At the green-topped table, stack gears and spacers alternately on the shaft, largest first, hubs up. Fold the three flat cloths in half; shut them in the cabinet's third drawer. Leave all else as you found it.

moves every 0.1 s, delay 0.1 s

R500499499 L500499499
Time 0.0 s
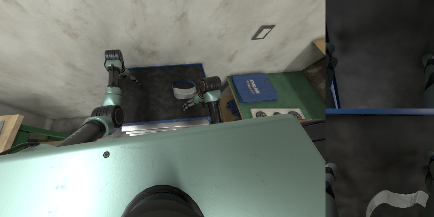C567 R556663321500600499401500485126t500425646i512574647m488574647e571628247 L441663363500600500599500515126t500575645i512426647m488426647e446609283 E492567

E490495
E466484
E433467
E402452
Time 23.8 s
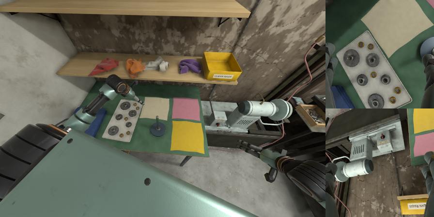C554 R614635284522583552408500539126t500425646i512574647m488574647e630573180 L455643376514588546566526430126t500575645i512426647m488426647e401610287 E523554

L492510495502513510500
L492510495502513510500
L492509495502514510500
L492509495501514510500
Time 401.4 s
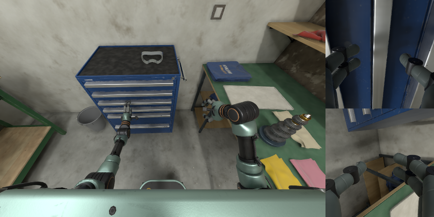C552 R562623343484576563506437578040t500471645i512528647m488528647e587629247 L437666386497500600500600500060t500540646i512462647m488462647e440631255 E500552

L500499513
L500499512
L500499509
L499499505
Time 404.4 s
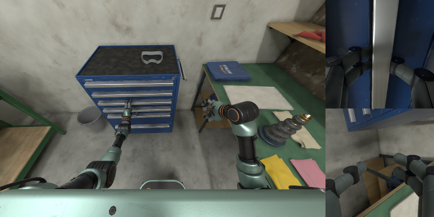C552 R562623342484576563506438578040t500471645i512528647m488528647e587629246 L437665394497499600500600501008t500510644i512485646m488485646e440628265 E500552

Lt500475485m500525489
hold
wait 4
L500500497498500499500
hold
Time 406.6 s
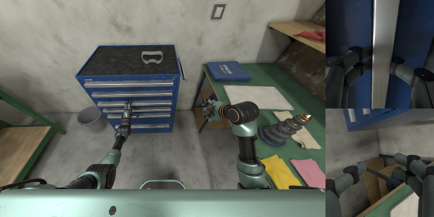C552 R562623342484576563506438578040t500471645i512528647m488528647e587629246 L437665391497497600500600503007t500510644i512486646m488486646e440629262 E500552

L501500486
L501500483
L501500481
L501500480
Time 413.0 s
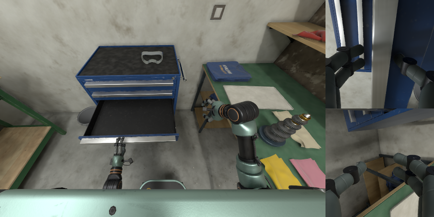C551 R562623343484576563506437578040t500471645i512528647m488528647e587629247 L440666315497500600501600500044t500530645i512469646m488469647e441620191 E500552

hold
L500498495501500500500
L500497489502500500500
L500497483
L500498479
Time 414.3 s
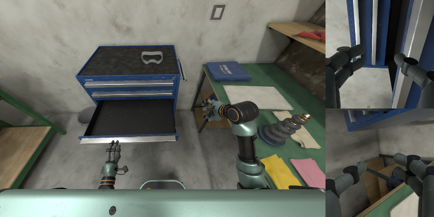C551 R562623343484576563506437578040t500471645i512528647m488528647e587629247 L440647303498500600501600500045t500531645i512469646m488469647e440607176 E500552

L505472531497503499500
L506473533496503498500
L506474533494503498500
L507476533492504498500
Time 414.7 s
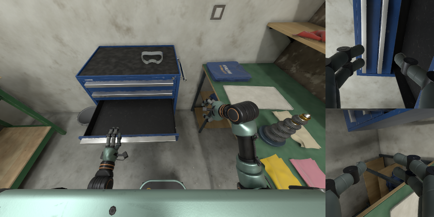C551 R562623343484576563506437578040t500471645i512528647m488528647e587629247 L443634316502504600503600496045t500531645i512469646m488469647e440612181 E500552

L508480532489505499500
L508486530486504499500
L506495526484503499500
L504503521484503500500
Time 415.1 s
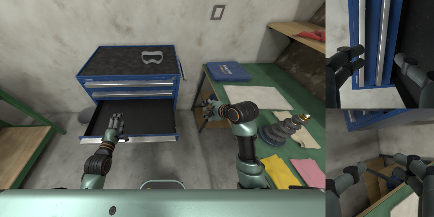C551 R562623343484576563506437578040t500471645i512528647m488528647e587629247 L446626331508520598504598479045t500531645i512469646m488469647e439623195 E500552

L502504519484502501500
L501502519483502500500
L501499519483501500500
L499496518483501500500
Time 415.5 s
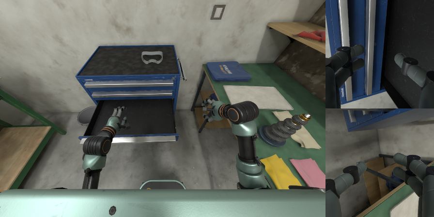C551 R562623343484576563506437578040t500471645i512528647m488528647e587629247 L447628340511544589503590456045t500531645i512469646m488469647e437631214 E500552

L498492516483501500500
L497490514483500501500
L496489511485500501500
L496489508487500501500
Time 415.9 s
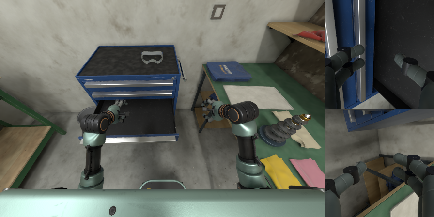C552 R562623343484576563506437578040t500471645i512528647m488528647e587629247 L447625347511564576502576435045t500531645i512469646m488469647e436633238 E500552

L495490505489499501500
L496491503491499501500
L497492502493499500500
L498494501495500500500
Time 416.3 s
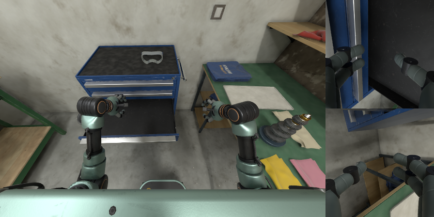C552 R562623343484576563506437578040t500471645i512528647m488528647e587629247 L445622350510577564502564423045t500531645i512469646m488469647e434631255 E500552

L498496499
hold
L500499499500499500500
hold
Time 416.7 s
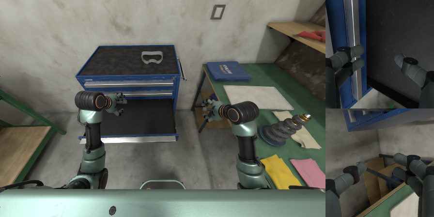C552 R562623342484576563506437578040t500471645i512528647m488528647e587629246 L444620350510579560502560420045t500531645i512469646m488469647e433630259 E500552

L500499500500500500500
hold
L499499499
hold
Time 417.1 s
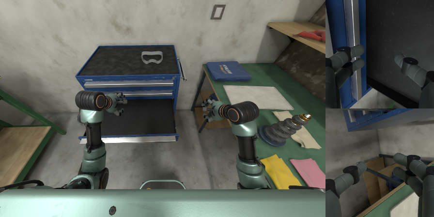C552 R562623342484576563506438578040t500471645i512528647m488528647e587629246 L444620350509580560502560420045t500531645i512469646m488469647e434629259 E500552

B500501497
B500502490
B500503483
B499505477
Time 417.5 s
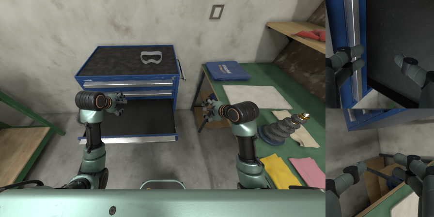C552 R562623342484576563506437578040t500471645i512528647m488528647e587629247 L444620350509580560502560420045t500531645i512469646m488469647e433629259 E500552

B499506470
B499507462
B499509457
B499511450
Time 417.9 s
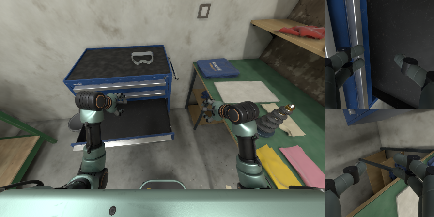C552 R562623343484576563506437578040t500471645i512528647m488528647e587629247 L444620350509580560502560420045t500531645i512469646m488469647e434629259 E500552

B499511445
B499512440
B499513435
B499514431
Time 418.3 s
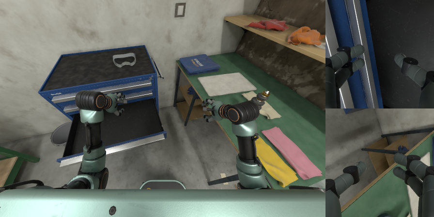C552 R562623342484576563506437578040t500471645i512528647m488528647e587629247 L444620350509580560502560420045t500531645i512469646m488469647e434629259 E500552

B499514429
B499515423
B499516422
B499516419
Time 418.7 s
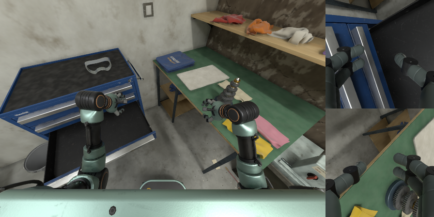C552 R562623343484576563506437578040t500471645i512528647m488528647e587629247 L444620350509580560502560420045t500531645i512469646m488469647e434629259 E500552

B499516418
B499517416
B499517416
B499517418
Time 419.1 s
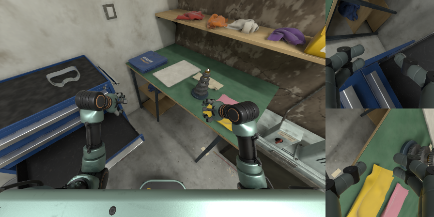C552 R562623343484576563506438578040t500471645i512528647m488528647e587629247 L444620350509580560502560420045t500531645i512469646m488469647e433629259 E500552

B499516419
B499516420
B499515422
B499515425
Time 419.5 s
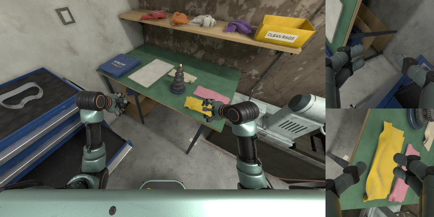C552 R562623343484576563506437578040t500471645i512528647m488528647e587629247 L444620350509580560502560420045t500531645i512469646m488469647e434629259 E500552

B499514429
B498514431
B498513436
B499512441
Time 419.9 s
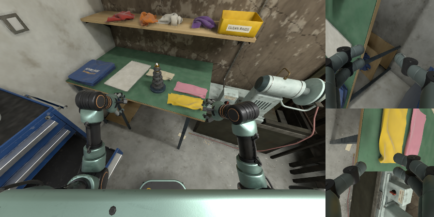C552 R562623342484576563506438578040t500471645i512528647m488528647e587629246 L444620350509580560502560420045t500531645i512469646m488469647e434629259 E500552

B499511446
B499509453
B499508458
B500507465
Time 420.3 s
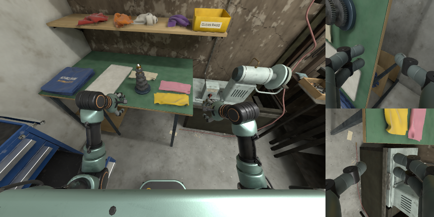C552 R562623343484576563506438578040t500471645i512528647m488528647e587629246 L444620350509580560502560420045t500531645i512469646m488469647e434629259 E500552

B500506471
B499505477
B499503485
B500502492
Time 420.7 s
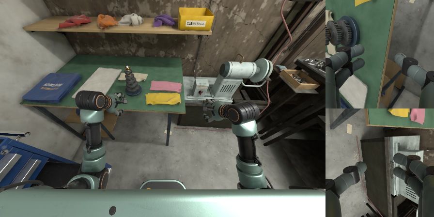C552 R562623342484576563506438578040t500471645i512528647m488528647e587629246 L444620350509580560502560420045t500531645i512469646m488469647e434629259 E500552

hold
hold
hold
hold
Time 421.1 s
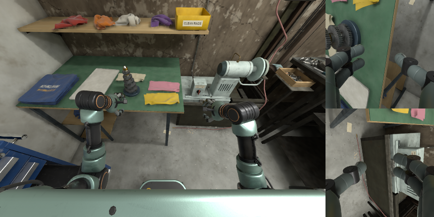C552 R562623342484576563506438578040t500471645i512528647m488528647e587629246 L444620350509580560502560420045t500531645i512469646m488469647e434629259 E500552

R498499503499500500500t500502500i500498500m500498500 L502499502499500500500t500497500i500503500m500504500
R494499508498500500500t500505499i500496499m500496499 L505500505498500499500t500496500i500504500m500505500
R491500513496499500500t500502500i500498500m500498500 L509501509496500498500t500499500i500501500m500501500
R488500516495499500500t500506499i500495499m500495499 L511502511495500498500t500492498i500506499m500506498
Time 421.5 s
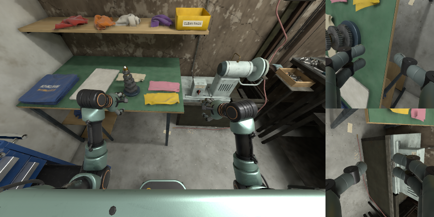C551 R561623345484577561506439579037t500473645i512527646m488527646e582630250 L445620352510580559503559419041t500529645i512471646m488472647e435629261 E500552

R485500520494499500500t500499501i500500501m500500501 L514502514494500498500t500499500i500502500m500501500
R483501522493498501500 L516504516493501498500t500493498i500505499m500506499
R479502525492498501500 L518506518492501497500t500502501i500500501m500499501
R477504528491498501500i500501500m500501500 L520507520491500497500i500499501
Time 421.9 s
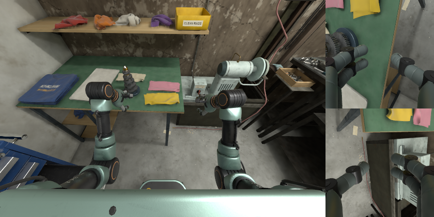C552 R555624353482583554505446584034t500474646i512525647m488525647e568629263 L451622358513585551504551414033t500525645i512475646m488475646e444626270 E500552

R476505527490498500500t500499500 L520508520491500497500
R477505525490498500500 L520509519490501497500
R477506523490498501500 L519510518490501497500
R477508522490498501500 L519511517490500498500
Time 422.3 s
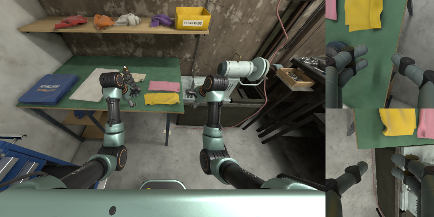C552 R544626365480590540502460592036t500473646i512526647m488526647e554621277 L460627366517591537505537407035t500527645i512474647m488474647e451619280 E500552

R477510521490498498500 L519513516490500501500
R477512519490499496500 L519514515490500504500
R479514516490500495500 L517514514491500505500
R482516512491500494500 L514513512492500505500
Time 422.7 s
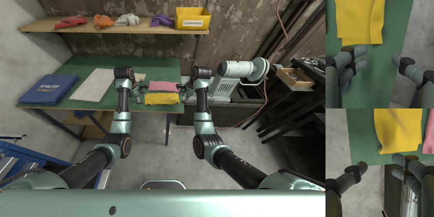C552 R534631374481595524499476597036t500473646i512526647m488526647e547611289 L469633374516596522505521402035t500527645i512474647m488474647e457611289 E500552

R485515509492500495500 L512512508494500504500
R488513507494500496500 L509510506495500503500
R492509505496500497500 L506507504496500502500
R494506503497500498500 L505504502498500501500
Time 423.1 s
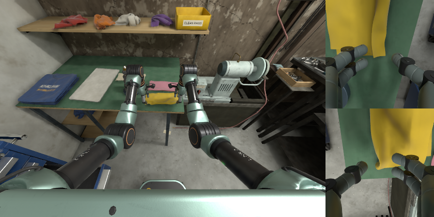C552 R527639379489599511498489599036t500473646i512526647m488526647e543602296 L474639378510599511504510401036t500527645i512474647m488474647e460603295 E500552

L503502501
R499500499 L501500500500500500500
hold
hold
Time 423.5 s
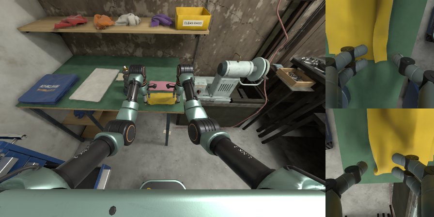C552 R526641380491599508498492600036t500473646i512526647m488526647e542599297 L475641379509599508504508400036t500527645i512474647m488474647e461601297 E500552

R500500499499500499500t500505500i500495500m500496500 L500501499500500501500i500501500m500501500
R500503499t500506500m500495500 L500503499499500501500t500495499i500505499m500504499
R500505499499499498500t500506500i500495500m500495500 L500505500498500502500t500498500i500502500m500502500
R501507499498499498500t500503499i500497499 L500507500498500502500t500493498i500506498m500506498
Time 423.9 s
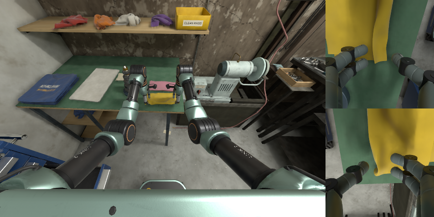C552 R525641380492599507498493600030t500476646i512523647m488523647e542599298 L475642379508599508504507400034t500526645i512475647m488475647e461601297 E500552

R501507499498500497500t500509497i500492498m500493498 L501507500498501502500t500501500i500500501m500499500
R501508499498500497500t500501500i500499500m500499500 L500507500498501503500t500501501i500499501m500499501
R500507499498500498500 L500507500498500503500i500498501m500498501
R501507499498500498500t500496501 L500507500498500503500
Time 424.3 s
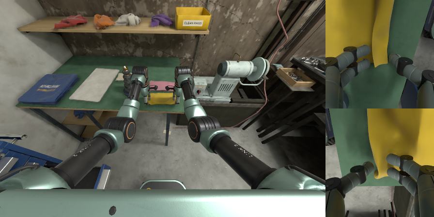C552 R526645380496600504496496600017t500483644i512517646m488518646e542597299 L475645380504600504503504400029t500524645i512477647m488477646e461598299 E500552

R501506499499500498500m500501500 L500506500
R501503499499500498500 L500504499499500501500
R500501498 L500501499
hold
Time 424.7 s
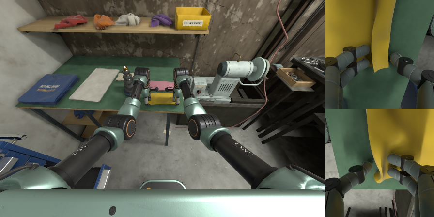C552 R526648380499600501496499600023t500479645i512519647m488519646e542595300 L475648380501600501502501400031t500525646i512477647m488476647e461596300 E500552

hold
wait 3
R500499499t500504500i500495500m500496500 L500499499t500494500i500506500m500505500
R500499500 L500499500
Rt500504500i500495500m500496500 Lt500494500
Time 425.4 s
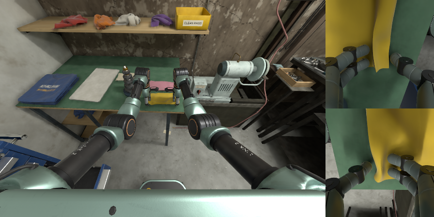C552 R526648380499600501496499600022t500480645i512519647m488519646e542595301 L475649380501600501502501400029t500524646i512478647m488477646e461595301 E500552

R500499500t500504500i500495500m500496500 L499499500t500494500i500506500m500505500
R500499500t500504500i500495500m500496500 L499499500t500494500i500506500m500505500
R500499500t500504500i500495500m500496500 L500499500t500494500i500506500m500505500
R500499500t500504500i500495500m500495500 L500499500t500494500i500506500m500505500
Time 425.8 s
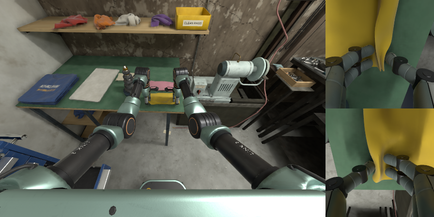C552 R526649380499600501496499600012t500485645i512513647m488515646e542594301 L475649381501600501502501400015t500516646i512485647m488483647e461594301 E500552

Rt500504500i500495500m500495500 Lt500494500i500506500m500505500
R501499499t500505500i500495500m500495500 L500499499t500494500i500506500m500505500
Rt500505500i500494500m500495500 Lt500494500i500506500m500505500
Rt500505500i500494500m500495500 Lt500493499i500507499m500505500
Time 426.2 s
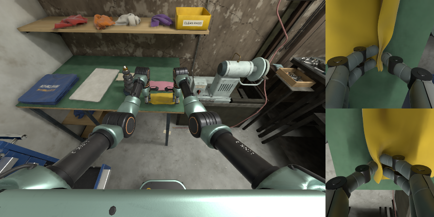C552 R526648381499600501496499600003t500489645i512508647m488511647e542593302 L475649381501600501503501400003t500510646i512490647m488488647e461594302 E500552

Rt500506500i500494500m500494500 Lt500493499i500508499m500506500
Rt500506499i500494499m500494499 Lt500497498i500504498m500507499
Rt500502499m500493499 Lm500508499
Rt500505498m500496499 Lt500497498m500506499
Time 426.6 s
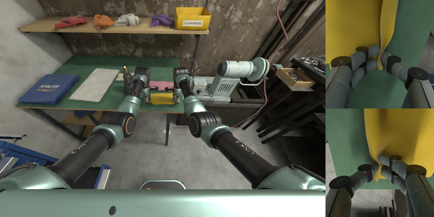C552 R526648381499600501496499600000t500491647i512505649m488507648e542593302 L475648382501600501503501400001t500509647i512492648m488491648e461594302 E500552

Rt500513494i500489495m500491496 Lt500487495i500510496m500508496
Rt500521490i500484492m500486493 Lt500479490i500516493m500514493
Rt500525486i500480489m500482490 Lt500473485i500521490m500518490
Lt500474486
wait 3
R500497499501500500500 L500497499501500500500
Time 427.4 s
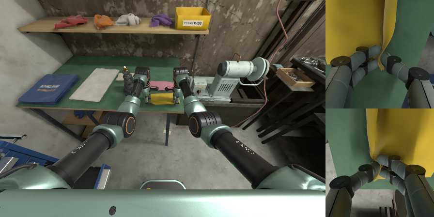C552 R526648381499600501497499600000t500492646i512503648m488505647e542593302 L475648381501600501502501400000t500508647i512493648m488492647e461594302 E500552

R500494500502500501500 L499494500502500499500
R500490501504500502500 L499490500504499499500
R500486501505500503500 L499487500505499499500
R500484501506500504500 L500484500506500498500
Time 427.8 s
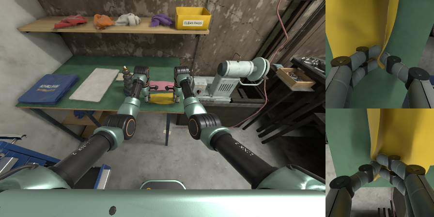C552 R526646382497600505497495600000t500493646i512503648m488505647e542595300 L475646382502600505503505400000t500508647i512493648m488492647e461596300 E500552

R501481502507500504500 L500481501507500497500
R502481503508501503500 L500481503507500497500
R502480504508501503500 L500481504508500497500
R503480505508501503500 L501480506509500497500
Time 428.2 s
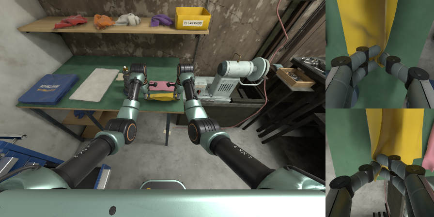C552 R526638384491598516498484599000t500493646i512503648m488505647e542599298 L475638384506599516504516401000t500507646i512493648m488493647e461600298 E500552

R506480506509501503500 L503480506508501497500
R506481506509500503500 L503481506508501498500
R506481507509500503500 L502481507509500497500
R505481507508501503500 L502481507509500497500
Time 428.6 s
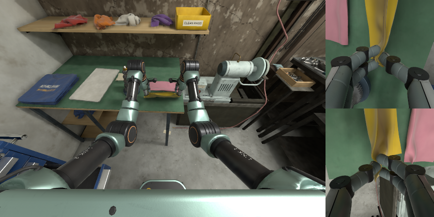C552 R528629387487595529500471596000t500493646i512503648m488505647e543602296 L476630387511595529504528404000t500507646i512493648m488493647e462601296 E500552

R504481506508501503500 L501481507509501497500
R502480506508501502500 L500481506508501498500
R501480506507501501500 L499480506507500499500
R501480506506501501500 L499480505506500499500
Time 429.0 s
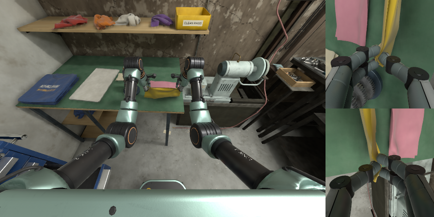C552 R529621391484590540503460591000t500493646i512503648m488505647e544603295 L477621391515590540504540409000t500507646i512493648m488493647e462602295 E500552

R501482505505501501500 L500482504505501499500
R500485504505501501500 L499484504505501499500
R500486504504501501500 L499486503504500499500
R500490502503500500500 L499490502503500499500
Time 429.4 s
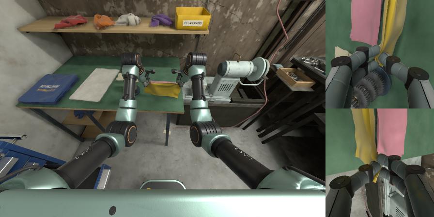C552 R529614393483587547505453588000t500493646i512503648m488505647e544602296 L477614393516587547504547412000t500507646i512493648m488493647e462602296 E500552

R501493501502500500500 L500493501503500499500
R500496500501500500500 L500496500
L500498499
hold
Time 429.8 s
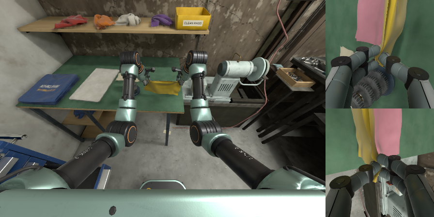C552 R529611394483585549505451587000t500493646i512503647m488505647e544601296 L477612394517585550505550413000t500507646i512493648m488493647e462602296 E500552

hold
hold
hold
hold
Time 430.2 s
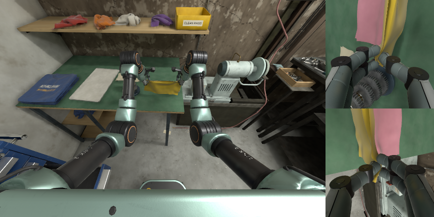C552 R529611394483585549505451587000t500493646i512503647m488505647e544601296 L477612394517585550505549413000t500507646i512493648m488493647e462601296 E500552

hold
hold
hold
hold
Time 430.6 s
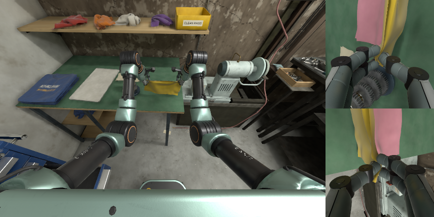C552 R529612394483585549505451587000t500493646i512503647m488505647e544601296 L477612394517585550505549413000t500507646i512493648m488493647e462601296 E500552

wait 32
B496496500
B486487500
L501497497 B474476500
B467468500
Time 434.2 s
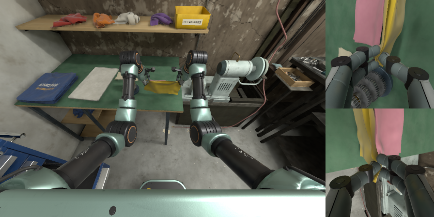C552 R530612393483586549504451587000t500493646i512503647m488505647e545601296 L478613393518585549505549413000t500507646i512493648m488493647e462601296 E500552

B466467500
B469471500
B477479500
B491491500
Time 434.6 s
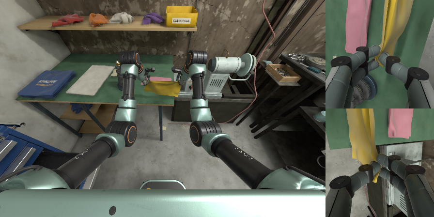C551 R529611395482585549505451587000t500493646i512503647m488505647e542602299 L476611395517585550505550413000t500507646i512493648m488493647e459602299 E500552

B499499503
B501501509
B499500516
B498498523
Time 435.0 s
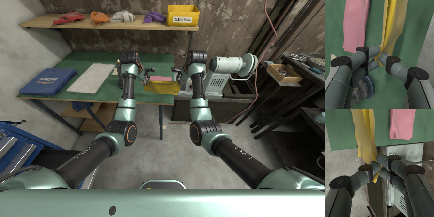C552 R529612394483586549505451587000t500493646i512503647m488505647e545601295 L477612394517585549505549413000t500507646i512493648m488493647e463601296 E500552

B496496529
B496496536
B496496542
B495495548
